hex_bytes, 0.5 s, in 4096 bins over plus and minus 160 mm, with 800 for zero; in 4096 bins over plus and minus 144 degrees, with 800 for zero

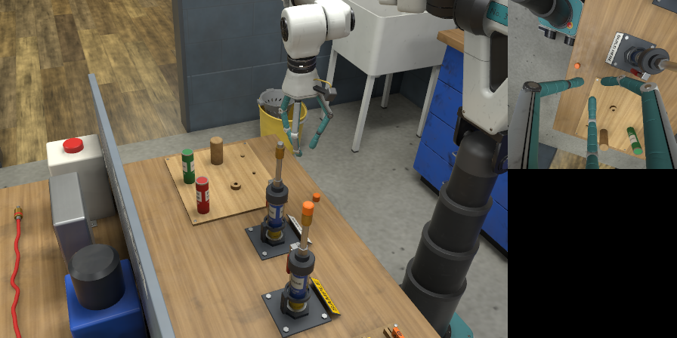R 128 612 916, 9 100 4, -98 10 -19, 34, tips 0 -23 200, 20 12 199, -20 11 199. Base. Camera 804, 1 60 80, 100 -2 0

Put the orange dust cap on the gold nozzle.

71F674D7F80E7FF782CEA800800800800800800800800800800800800
